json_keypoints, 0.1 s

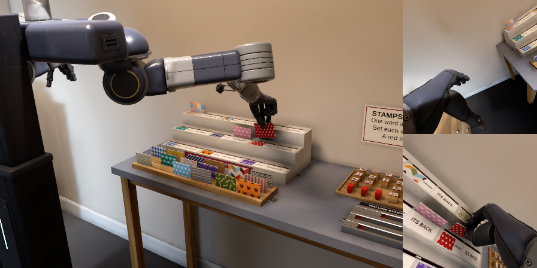R 611 -359 156, 11 -16 -98, 98 -13 14, 0, tips 15 40 124, 24 54 125, 6 55 125, -10 41 61, -21 40 56. L 372 349 320, 0 0 -100, -100 0 0, 96, tips 15 12 123, 21 -106 124, 4 -106 125, -13 -107 122, -28 -104 102. Base. Camera -626 -808 589, 82 47 -33, 48 -88 -5
{"right": {"points": [597.3, -339.9, 273.8, 601.2, -357.6, 154.8, 620.8, -360.3, 157.5], "thumb": [15.0, 39.7, 124.3], "index": [23.8, 53.6, 125.5], "middle": [6.1, 54.6, 124.9], "ring": [-10.2, 40.5, 61.0], "little": [-21.2, 40.2, 55.5]}, "left": {"points": [372.1, 349.2, 440.1, 313.7, 349.4, 320.3, 429.7, 349.4, 320.0], "thumb": [15.1, 12.0, 123.1], "index": [21.1, -105.7, 124.2], "middle": [4.0, -106.2, 125.3], "ring": [-12.5, -106.9, 121.5], "little": [-28.1, -104.4, 102.2]}, "base": [0.0, 0.0, 0.000]}

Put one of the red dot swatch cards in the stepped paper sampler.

{"right": {"points": [596.4, -339.0, 262.6, 601.6, -357.0, 143.7, 621.1, -360.4, 146.7], "thumb": [15.4, 44.1, 122.8], "index": [23.4, 51.0, 124.3], "middle": [5.8, 52.5, 123.9], "ring": [-9.9, 40.3, 61.0], "little": [-20.7, 40.2, 55.6]}, "left": {"points": [372.2, 349.2, 440.1, 313.8, 349.5, 320.3, 429.8, 349.4, 319.9]}, "base": [-0.2, 0.3, 0.000]}
